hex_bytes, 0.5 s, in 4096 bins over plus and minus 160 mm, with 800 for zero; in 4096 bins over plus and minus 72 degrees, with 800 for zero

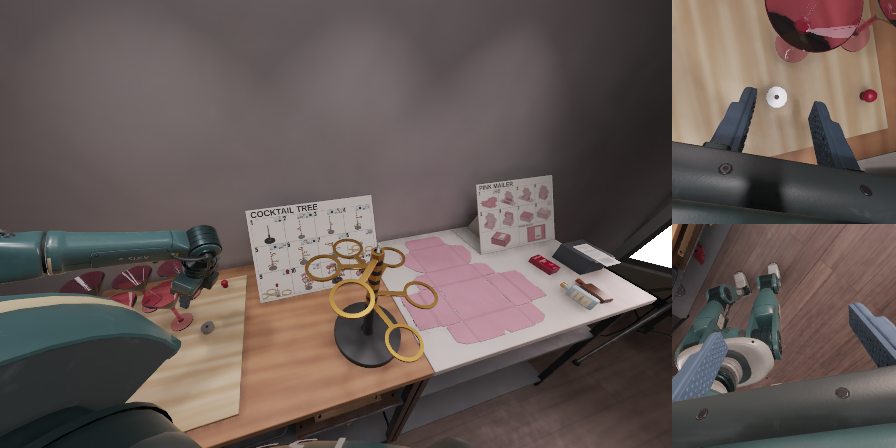R 305 189 -26, 0 100 0, 90 0 -43, 110. L -377 485 381, -46 88 6, 13 0 99, 48. Base. Head 25 34. Camera 662, 0 56 83, 100 0 0

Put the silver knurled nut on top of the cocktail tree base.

8008008008008008000005D47F4BF97A97F88B88FE800800800800800
